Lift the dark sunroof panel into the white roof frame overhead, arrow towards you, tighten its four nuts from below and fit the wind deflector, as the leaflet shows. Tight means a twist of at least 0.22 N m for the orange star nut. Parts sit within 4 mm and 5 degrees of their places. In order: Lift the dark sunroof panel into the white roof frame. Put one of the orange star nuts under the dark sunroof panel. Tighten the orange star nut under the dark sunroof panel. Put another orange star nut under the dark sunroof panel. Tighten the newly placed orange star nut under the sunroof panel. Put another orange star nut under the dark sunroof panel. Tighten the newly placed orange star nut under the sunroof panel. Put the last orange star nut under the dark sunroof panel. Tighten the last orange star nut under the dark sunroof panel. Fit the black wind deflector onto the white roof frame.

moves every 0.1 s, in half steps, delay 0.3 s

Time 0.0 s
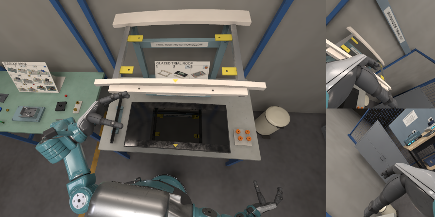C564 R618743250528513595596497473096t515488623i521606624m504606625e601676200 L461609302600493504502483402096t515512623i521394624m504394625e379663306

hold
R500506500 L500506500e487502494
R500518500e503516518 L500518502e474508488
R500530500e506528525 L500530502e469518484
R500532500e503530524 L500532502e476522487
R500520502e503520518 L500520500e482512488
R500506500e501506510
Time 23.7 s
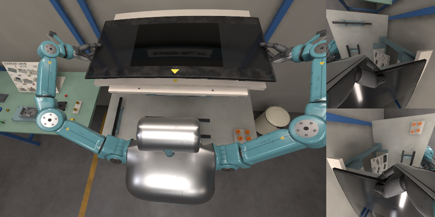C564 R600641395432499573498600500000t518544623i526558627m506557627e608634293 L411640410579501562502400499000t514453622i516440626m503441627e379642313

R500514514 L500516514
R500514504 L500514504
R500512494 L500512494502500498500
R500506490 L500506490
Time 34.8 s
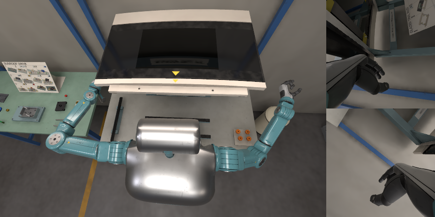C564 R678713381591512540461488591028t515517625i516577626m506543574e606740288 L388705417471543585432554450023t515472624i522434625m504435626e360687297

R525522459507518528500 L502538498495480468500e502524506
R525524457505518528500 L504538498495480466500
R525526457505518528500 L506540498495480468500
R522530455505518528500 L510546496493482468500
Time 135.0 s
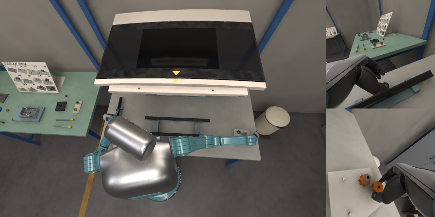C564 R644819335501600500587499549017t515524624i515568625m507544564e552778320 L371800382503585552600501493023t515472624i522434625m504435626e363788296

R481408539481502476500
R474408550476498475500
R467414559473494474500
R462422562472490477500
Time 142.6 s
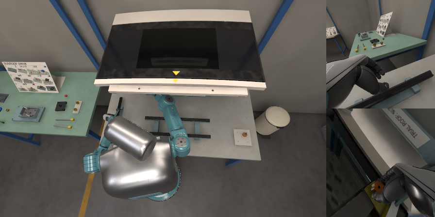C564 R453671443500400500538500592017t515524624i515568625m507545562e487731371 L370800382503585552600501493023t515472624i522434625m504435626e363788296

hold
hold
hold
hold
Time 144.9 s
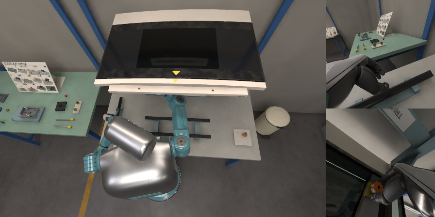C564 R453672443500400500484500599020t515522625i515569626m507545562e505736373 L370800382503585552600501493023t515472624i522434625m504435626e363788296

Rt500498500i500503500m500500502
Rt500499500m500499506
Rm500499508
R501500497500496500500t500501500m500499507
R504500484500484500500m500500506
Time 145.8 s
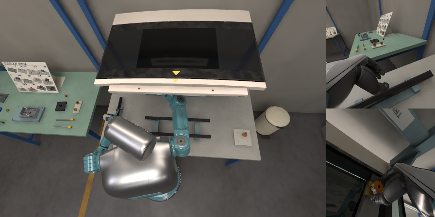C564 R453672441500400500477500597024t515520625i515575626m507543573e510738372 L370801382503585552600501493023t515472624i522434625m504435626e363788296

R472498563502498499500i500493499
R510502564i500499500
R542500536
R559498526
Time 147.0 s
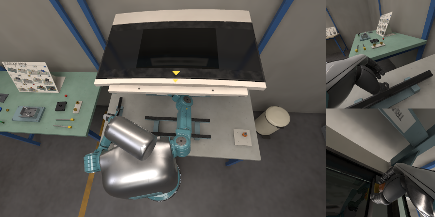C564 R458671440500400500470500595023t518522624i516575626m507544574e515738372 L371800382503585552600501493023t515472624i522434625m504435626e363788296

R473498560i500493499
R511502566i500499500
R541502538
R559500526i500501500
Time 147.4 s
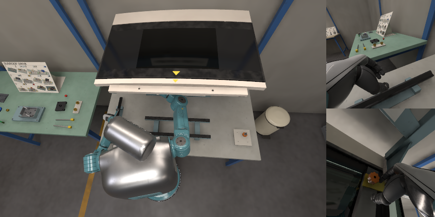C564 R447671440500400500469500595023t515520624i515573625m507544574e503735373 L370800381503585552600501493023t515472624i522434625m504435626e363788296

R566500526t507503500
R559502491t512509501
R533502446t510514500
R490498436t502504500e531524493
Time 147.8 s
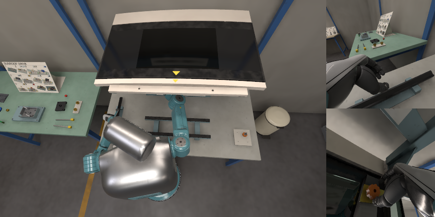C564 R453671447499400499469499595033t506510624i515573625m507544574e508733373 L370800381503585552600501493023t515472624i522434625m504435626e363788295

R458496460t499500500
R440500473t497498500
R429498470
R442496508t499499500i499489499
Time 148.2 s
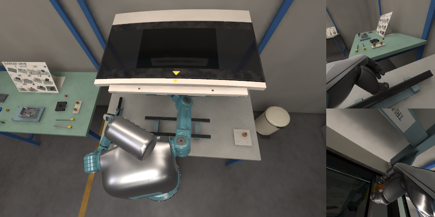C564 R458671440500400501470501595023t517522624i516576626m507544574e515738372 L371800382503585552600501493023t515472624i522434625m504435626e363788296

R473498560i500493500
R512502565i500499500
R541502538
R559498526
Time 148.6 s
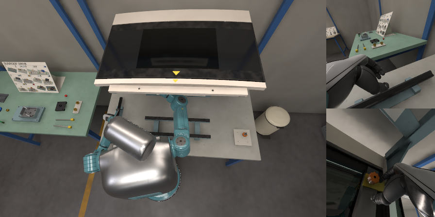C564 R446671440500400500469500595023t515520624i515573625m507544574e503734373 L370800381503585552600501493023t515472624i522434625m504435626e363788296

R566500526t507503500
R558502492t512509500
R531502447t510513499
R490498436t502504500
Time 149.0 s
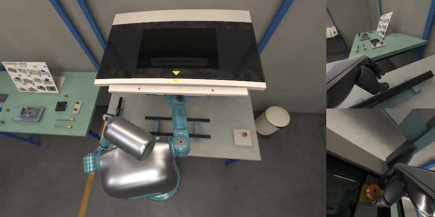C564 R453671447499400499469499595033t506510624i515573625m507544574e508733373 L370800381503585552600501493023t515472624i522434625m504435626e363788295

R458496460t498500500e484506500
R440500473e464498502
R429498470t498499500
R444496507i498489499
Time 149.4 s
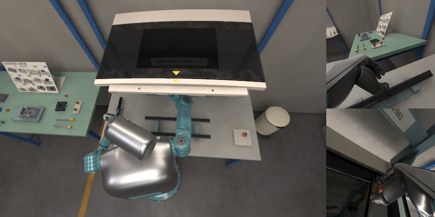C564 R458671440500400501470501595023t518522624i517575626m507544574e514738372 L371800382503585552600501493023t515472624i522434625m504435626e363788296

R473498560
R511502566i500499500
R541502538i500501500
R559498526
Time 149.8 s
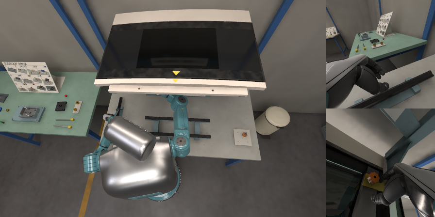C564 R447671440500400500469500595023t515520624i515573625m507544574e503734373 L370800381503585552600501493023t515472624i522434625m504435626e363788296

R566498526t507503500
R559500491t512508501
R536502446t512514500
R491500438t503504500
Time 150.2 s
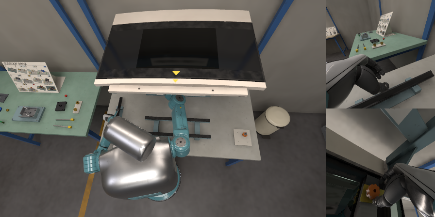C564 R453671447499400499469499595033t505510624i515573625m507544574e508733373 L370800381503585552600501493023t515472624i522434625m504435626e363788296

R458496460t499500500
R440500473e463498503
R429498470t498499500
R444496507i499489499
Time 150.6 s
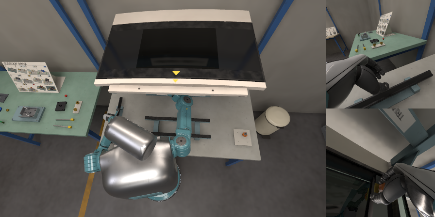C564 R458671440500400501470501595023t518522624i516576625m507544574e514738372 L371800382503585552600501493023t515472624i522434625m504435626e363788296

R473496560
R511500566i500499500
R541502538
R559500526
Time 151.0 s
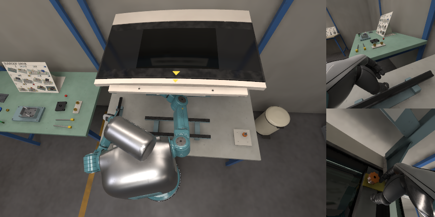C564 R447670440500400500469500595023t516520624i515573625m507544574e503734373 L370800381503585552600501493023t515472624i522434625m504435626e363788296

R566500526
R559502491t512508500
R536502446t511514500
R491498438t503505500
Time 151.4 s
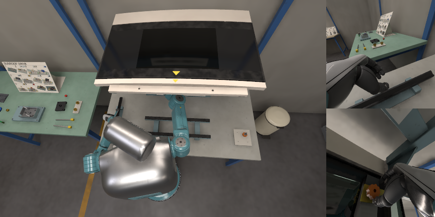C564 R453670447499400499469499595033t506510624i515573625m507544574e508733373 L370800381503585552600501493023t515472624i522434625m504435626e363788296

R458496460t499500500
R440500473t497498500e462498502
R429498470e459494501
R441496507i499489499
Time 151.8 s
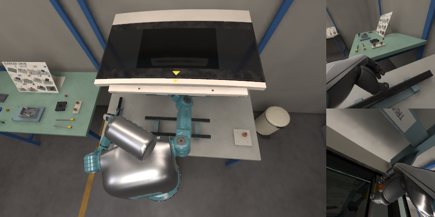C564 R458671440500400501470501595022t518522624i516575625m507544574e514738372 L371800382503585552600501493023t515472624i522434625m504435626e363788296

R473498560i500493499
R513502566i500499500
R538502533
R540498493
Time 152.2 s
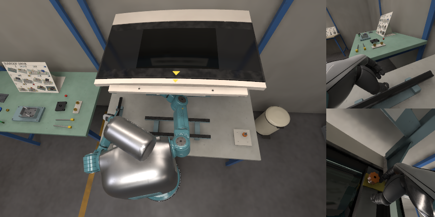C564 R446670440500400500469500595023t515520624i515573625m507544574e503734373 L370800381503585552600501493023t515472624i522434625m504435626e363788295

R531498477t507503500i500501500
R516500484t507504500
R502500492t503502500
Rt500500501
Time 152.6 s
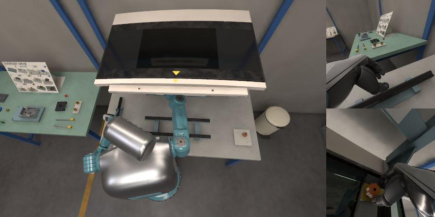C564 R452670444500400500469500595025t512518624i515573625m507544574e508735373 L370800381503585552600501493023t515472624i522434625m504435626e363788295

Rt499499500
hold
hold
R504502484
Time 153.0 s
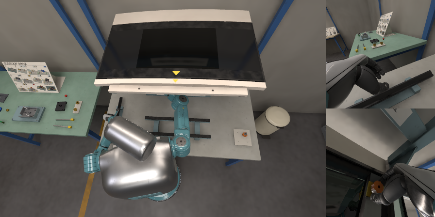C564 R453670442500400500469500595023t516520625i515574625m507544574e510735373 L370800382503585552600501493023t515472624i522434625m504435626e363788295

R504504467
R485502462
R461498469i500493500
R456498512i500489499
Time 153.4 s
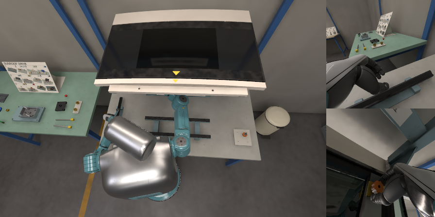C564 R453671441500400500469500595026t515520624i515577625m507544574e512737372 L370801382503585552600501493023t515472624i522434625m504435626e363788295

R471500561i500492499
R507502563i500499500
R542500536
R559500526i500502500
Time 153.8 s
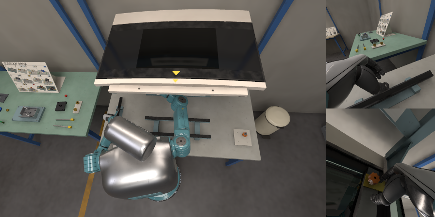C564 R447671440500400500469500595024t515520624i515573625m507544574e503734373 L370800381503585552600501493023t515472624i522434625m504435626e363788295

R566500526t507504500i500501500
R558502492t511510501e560512500
R532504444t509514500e569530492
R489500437t502503500
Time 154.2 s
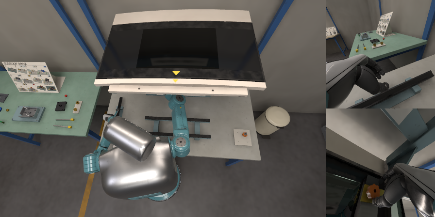C564 R453671447499400499469499595034t506510624i515573625m507544574e508733373 L370800381503585552600501493023t515472624i522434625m504435626e363788295

R458494460t499499500
R440500473t498498500
R429498470
R432496503i497491499
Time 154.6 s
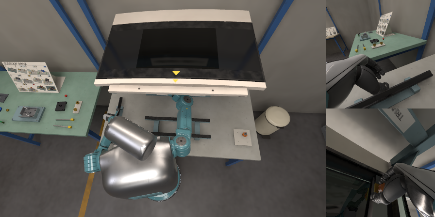C564 R458671440500400501470501595023t517522624i516576626m507544574e515737372 L371800382503585552600501493023t515472624i522434625m504435626e363788296

R464494554i498489499
R512502565i500498500
R542502536
R539500496
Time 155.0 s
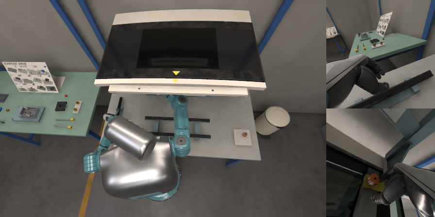C564 R446671440500400500469500595023t516520624i515573625m507544574e503734373 L370800381503585552600501493023t515472624i522434625m504435626e363788295

R531500477t507502500i500501500
R520500483t509502500
R507500491
Rt501500500
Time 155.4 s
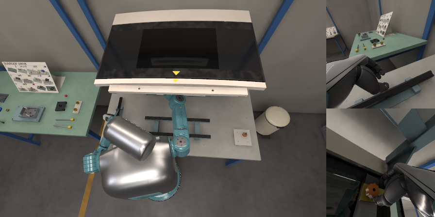C564 R451671444500400500469500595025t511519624i515573625m507544574e508735373 L370800381503585552600501493023t515472624i522434625m504435626e363788295

Rt499500500
hold
hold
Rt499502500i500497500
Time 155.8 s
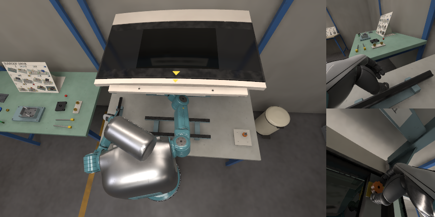C564 R453671442500400500469500595023t517520624i515574625m507544574e510736373 L370800382503585552600501493023t515472624i522434625m504435626e363788296

Rt499504500i500495500
Ri500495500
Rt500503500i500495500
Rt500503501i500500499
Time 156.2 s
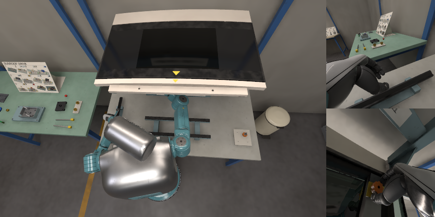C564 R453671442500400500469500595020t515522624i515571625m507544574e510736373 L370800382503585552600501493023t515472624i522434625m504435626e363788296

Rt500502500i500495499
Rt501510498i502488497m500500498
Rt502517495i503480495m500500497
R500500500500498500500t502519494i503479494m500500497
R500500500500488500500t502520494i503478493m500500497
R500500500500476500500m500500497
R500500500500468500500i502479494m500500497
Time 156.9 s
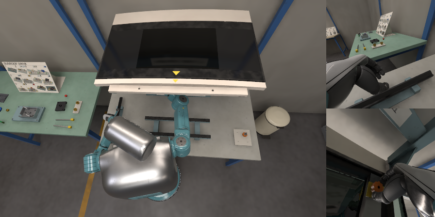C564 R453671442500400500469500595015t515526624i516568625m507544571e510736373 L370800382503585552600501493023t515472624i522434625m504435626e363788296

R500500500500466500500m500500497
R497500499500466500500
R499500498500468500500t508520494m500500497
R500500500500468500500
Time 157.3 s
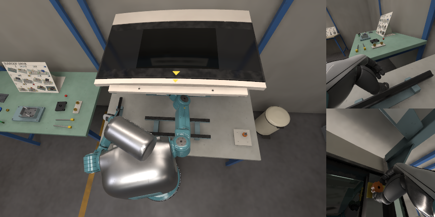C564 R453671443500400500453500588015t512526624i516568625m507544568e514734373 L371800382503585552600501493023t515472624i522434625m504435626e363788296

R501500502502466499500
R503500501502466499500i503481494m500501498
R503502501499468498500
R503502501500476500500t511520494
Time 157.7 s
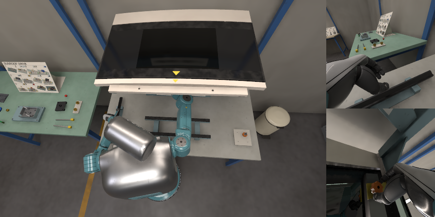C564 R452671442500400500434500575015t510526624i515567625m507544565e517730373 L370800382503585552600501493023t515472624i522434625m504435626e363788295

R503500501500482500500
R500500500500486500500t513521495
R502502499500488500500
R502500499500488500500
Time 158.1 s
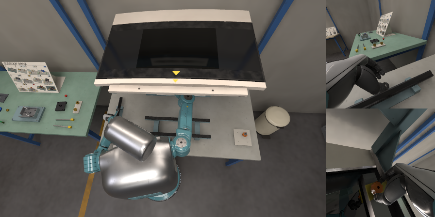C564 R453671442500400500421500561015t509525623i517567625m507545563e519727373 L370800382503585552600501493023t515472624i522434625m504435626e363788295

R500500500500488500500t513521494
hold
hold
Rt514521494i501482494
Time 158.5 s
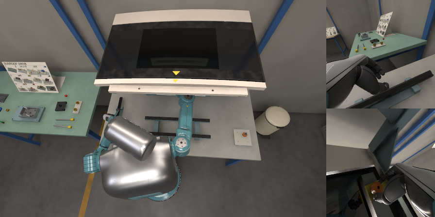C564 R453671443499400500416501555015t510525624i517567625m507545563e520726373 L370800382503585552600501493023t515472624i522434625m504435626e363788296

hold
hold
Rt507511498i500491498
Rt499500500i501500500
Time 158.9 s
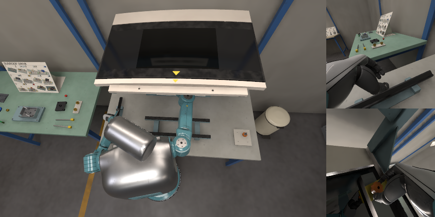C564 R453671443499400500416500553015t511525624i517567625m507545563e519725373 L370800382503585552600501493023t515472624i522434625m504435626e363788296

Rt499499500i500501500
Rt499499500i500501500
Rt500498500i500502500
Rt500498500i500502500
Rt503493500i500508500m500499504
Rt503494500i499506500m500498507
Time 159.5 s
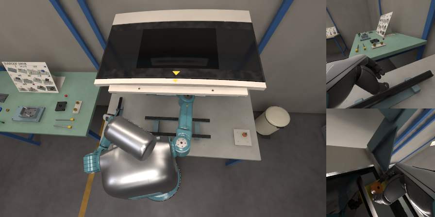C564 R453671443499400500415501553019t510523624i517569626m507545563e519725374 L370800382503585552600501493023t515472624i522434625m504435626e363788296

Rt503496500m500498507
Rt502499500i499501500m499500506
Ri499501500m499501504
Rm500501503
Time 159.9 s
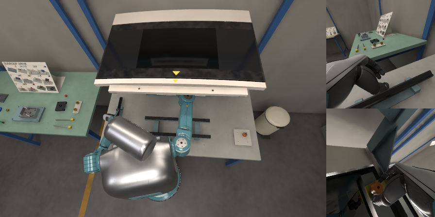C564 R453671443499400500415501553028t513517624i516576626m507543569e519725374 L370800382503585552600501493023t515472624i522434625m504435626e363788296

hold
Rm500500501
R500502500
R500504500
R500510500
R500518500
